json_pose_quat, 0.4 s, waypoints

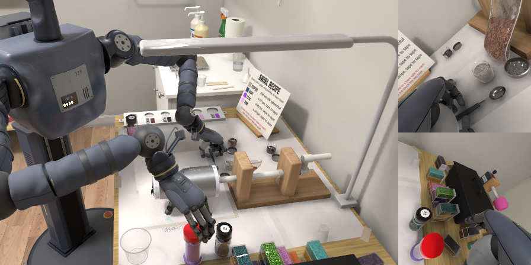R 615 -99 191, 1 -6 -100, 100 6 0, 96, tips 15 -12 123, 21 106 124, 4 106 125, -13 107 122, -28 104 102. L 414 357 1, 2 2 -100, -70 -71 -3, 10, tips 17 -28 105, 18 -62 107, 7 -43 71, -10 -40 63, -21 -39 57. Base. Camera 921 -549 811, -45 70 -56, 83 56 3
{"right": {"position": [0.615, -0.099, 0.191], "rotation": [0.023, 0.686, 0.727, -0.020], "gripper": 0.096, "thumb": [0.015, -0.012, 0.123], "index": [0.021, 0.106, 0.124], "middle": [0.004, 0.106, 0.125], "ring": [-0.013, 0.107, 0.122], "little": [-0.028, 0.104, 0.102]}, "left": {"position": [0.414, 0.357, 0.001], "rotation": [0.015, -0.925, 0.381, -0.007], "gripper": 0.010, "thumb": [0.017, -0.028, 0.105], "index": [0.018, -0.062, 0.107], "middle": [0.007, -0.043, 0.071], "ring": [-0.010, -0.040, 0.063], "little": [-0.021, -0.039, 0.057]}, "base": [0.000, 0.000, 0.000]}

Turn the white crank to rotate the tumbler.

{"left": {"position": [0.414, 0.357, 0.039], "rotation": [0.016, -0.924, 0.381, -0.007], "gripper": 0.011, "thumb": [0.017, -0.028, 0.107], "index": [0.017, -0.066, 0.108], "middle": [0.007, -0.043, 0.074], "ring": [-0.010, -0.040, 0.066], "little": [-0.021, -0.039, 0.060]}}
